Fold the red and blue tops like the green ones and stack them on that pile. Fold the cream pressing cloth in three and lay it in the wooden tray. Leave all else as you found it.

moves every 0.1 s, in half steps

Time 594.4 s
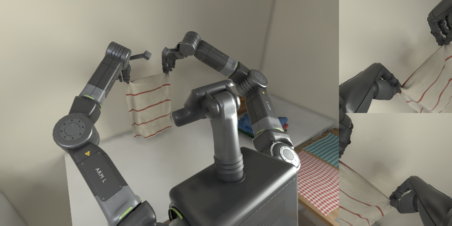C531 R492579481481594528447467578000t516541625i523552626m507550626r487547622l472549609e582582437 L448579456492594532524533409000t513456624i521450626m505449626r488453622l472451609e436577351

R516518466494500497500 L516522466495500498500
R520520462494500497500 L517520461495500498500e480502479
R523520458494500497500 L520520457493500499500e481500478
R525524457495500496500 L525522457492500498500e484498479
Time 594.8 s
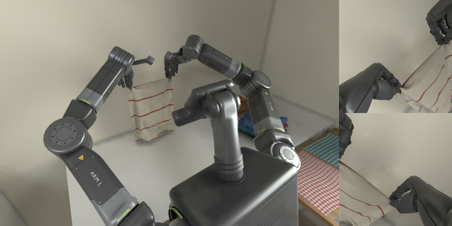C531 R496583474484596524446471579000t516541625i523552626m507550626r487547622l472549609e586584437 L452584450492596529524530407000t513456624i521450626m505449626r488453622l472451609e432577347

R523528458493500495500 L523528458492500498500
R521532459493500495500 L521532459492500498500
R521534459493498495500 L520536457492500498500
R523536458493498495500 L522536456492500498500
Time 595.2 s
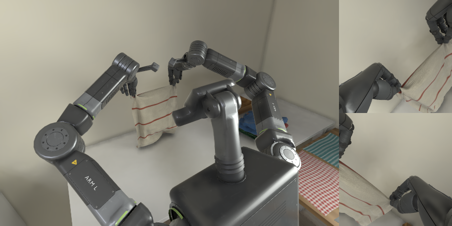C531 R501590466486597520445476580000t516541625i523553626m507550626r487547622l472549609e591586437 L456590442494597524524524406000t513456624i521450626m505449626r488453622l472451609e429578343

R525538457493500495500e524506498 L525538457490500499500
R525540454493500495500e526506497 L524540455490500499500
R524542453493500495500e522510499 L525544454490500499500
R524544455492500493500 L524544453489500497500
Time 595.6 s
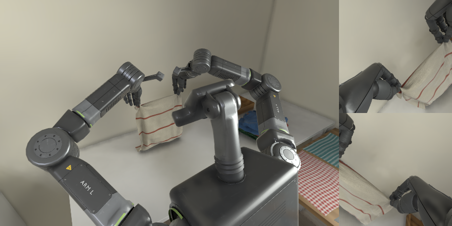C531 R505598458489598515445481581000t516541625i523553626m507550626r487547622l472549609e596588437 L461598433495598518525519405000t513456624i521450626m505449626r488453622l472451609e425580340

R524544455492500493500 L525544454489500497500
R525544454492500493500 L524546455489500497500
R524544453493500495500 L524546455492500498500e488508486
R525544454493500495500 L524544455492500498500
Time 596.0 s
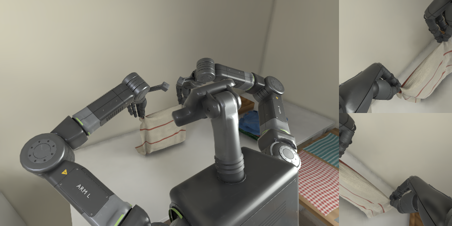C531 R510607449493599510444488582000t516541625i523553626m507550626r487547622l472549609e600591437 L466608425497599512525512404000t513456624i521450626m505449626r488453622l472451609e423582337

R525544454493500495500 L525544454490500499500
R525542457493500495500 L524542455490500499500
R523544458492500493500 L522544456490500499500
R521542459492500493500e515508499 L521542459492500498500
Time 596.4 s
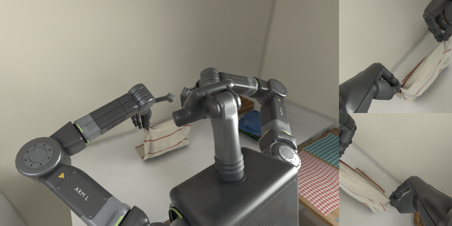C531 R515616441497600505444494583000t516542625i523553626m507550626r487547622l472549609e604594437 L471617416498600506525506403000t513456624i521450626m505449627r488453622l472451609e421583335

R520540462493500495500 L520540462492500498500
R520536462494498497500 L520538462492500498500
R520536462494498497500 L519536464492500498500
R518534465493500495500 L518536465492500498500
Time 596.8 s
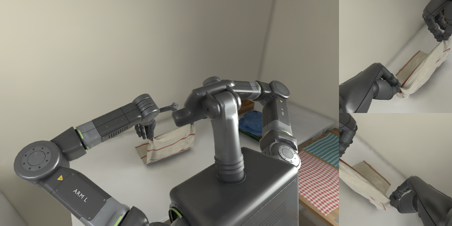C531 R519624434499600501443499582000t516542625i523553626m507550626r487547622l472549609e607596437 L475625409500600501525501403000t513456624i521450626m505449627r488453622l472451609e420586335

R517532468492500493500 L517532468490500499500e498504501
R516530471492500493500 L515530469490500499500e497502499
R516530471493500495500 L516528471490500499500
R515528474493500495500 L515528474492500498500
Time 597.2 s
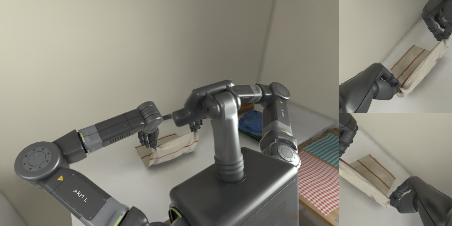C531 R522631428503600496444505582000t516542624i523553626m507551626r487547622l472549609e607598437 L478631403501600495525495403000t513456624i521450626m505449627r488453622l472451609e419586335

R513526474493500495500 L513528474492500498500
R513524477493500495500 L513526477492500498500
R513522477493500495500 L513524477492500498500
R513522477494500497500 L513522477493502499500
